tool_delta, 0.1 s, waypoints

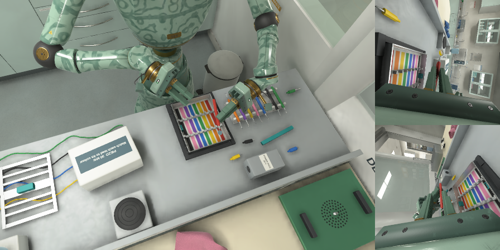R 39 716 435, 78 22 -59, -39 90 -18, 22. L 156 754 392, -71 32 -63, -38 -93 -4, 9. Base. Camera 1760, 5 90 43, 100 -6 0

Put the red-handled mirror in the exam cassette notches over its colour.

R470505522499501501500 L500500499501500500491 B500500500
